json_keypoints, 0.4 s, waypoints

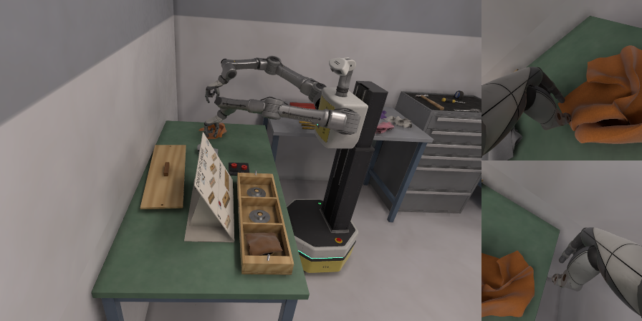R 763 -375 171, -1 0 -100, 98 -21 -1, 15, tips 15 29 134, 16 73 135, 7 47 80, -11 43 71. L 770 -167 21, -2 0 -100, -100 3 2, 14, tips 15 -29 135, 17 -72 135, 7 -47 80, -11 -44 71. Base. Camera 814 1566 866, -12 -85 -51, -99 10 7
{"right": {"points": [764.0, -375.0, 290.9, 746.3, -370.9, 171.0, 780.6, -378.2, 170.8], "thumb": [15.0, 28.7, 134.2], "index": [16.5, 73.1, 135.4], "middle": [7.0, 46.9, 79.7], "ring": [-10.7, 43.1, 71.0]}, "left": {"points": [771.7, -166.4, 140.6, 752.6, -166.1, 20.9, 786.4, -167.1, 20.3], "thumb": [15.0, -29.3, 134.6], "index": [16.7, -71.6, 135.5], "middle": [6.9, -46.9, 80.5], "ring": [-10.6, -43.7, 71.4]}, "base": [0.0, 0.0, 0.000]}

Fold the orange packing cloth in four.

{"right": {"points": [764.0, -374.9, 290.9, 746.3, -370.8, 171.1, 780.5, -378.1, 170.8], "thumb": [14.9, 29.1, 133.9], "index": [16.4, 73.2, 135.4], "middle": [7.0, 47.1, 79.0], "ring": [-10.7, 43.5, 70.9]}, "left": {"points": [772.6, -168.1, 134.8, 753.3, -167.6, 15.2, 787.2, -168.7, 14.5], "thumb": [15.5, -29.1, 134.6], "index": [16.6, -71.8, 135.5], "middle": [6.8, -46.8, 79.9], "ring": [-10.6, -43.7, 71.5]}, "base": [0.0, -0.1, 0.000]}
